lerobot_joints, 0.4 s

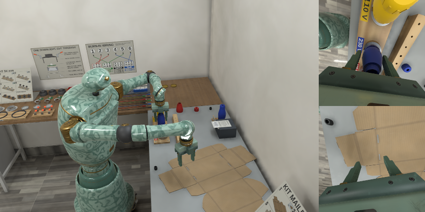R joints 113 4 -109 37 -103 105 -140, 682 -117 110, 0 0 -100, 68 73 0, 66. L joints 101 68 -85 131 127 -112 34, 408 274 84, 0 0 -100, 92 40 -1, 60. Torso joints 211. Base. Camera 941 -1133 1045, -31 81 -49, 94 32 -6
{"right_j1.pos": 112.8, "right_j2.pos": 4.4, "right_j3.pos": -108.6, "right_j4.pos": 36.7, "right_j5.pos": -103.4, "right_j6.pos": 104.6, "right_j7.pos": -139.9, "right_grip.pos": 60, "left_j1.pos": 100.5, "left_j2.pos": 67.6, "left_j3.pos": -85.0, "left_j4.pos": 131.0, "left_j5.pos": 127.1, "left_j6.pos": -112.5, "left_j7.pos": 33.5, "left_grip.pos": 55, "t1.pos": 211.1, "forward.pos": 0.0, "left.pos": 0.0, "turn_left.pos": 0.0}

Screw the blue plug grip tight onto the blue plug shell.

{"right_j1.pos": 112.8, "right_j2.pos": 4.4, "right_j3.pos": -108.6, "right_j4.pos": 36.7, "right_j5.pos": -103.4, "right_j6.pos": 104.6, "right_j7.pos": -139.9, "right_grip.pos": 60, "left_j1.pos": 106.2, "left_j2.pos": 67.7, "left_j3.pos": -91.5, "left_j4.pos": 131.0, "left_j5.pos": 126.1, "left_j6.pos": -109.0, "left_j7.pos": 86.7, "left_grip.pos": 55, "t1.pos": 211.1, "forward.pos": -0.1, "left.pos": 0.0, "turn_left.pos": 0.0}
